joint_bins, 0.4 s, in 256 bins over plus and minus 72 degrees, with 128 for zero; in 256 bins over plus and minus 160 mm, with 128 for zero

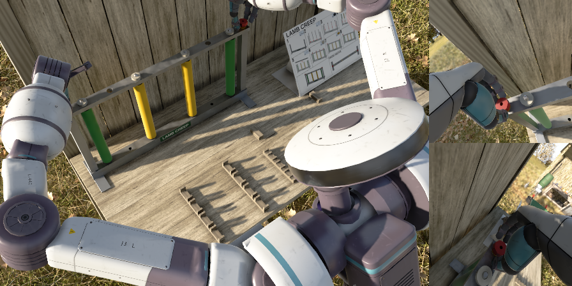R joints 143 34 -120 72 80 -96 110, 895 -363 401, 0 -1 -100, 19 -98 1, 44, tips 21 26 153, 34 90 155, 9 91 154. L joints 142 50 -112 84 78 -63 50, 897 360 405, 0 1 -100, -98 -20 0, 24, tips 21 -35 153, 34 -81 154, 9 -78 154. Torso joints 425. Base. Camera -99 435 1326, 51 -33 -80, -58 -82 -4

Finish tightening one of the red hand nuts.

131 145 131 146 119 163 75 87 128 128 128 128 127 128 128 128 128 128 128 128 128 128 128 128 19 128 128 128 128 128 128 128 128 128 127 128 128 128
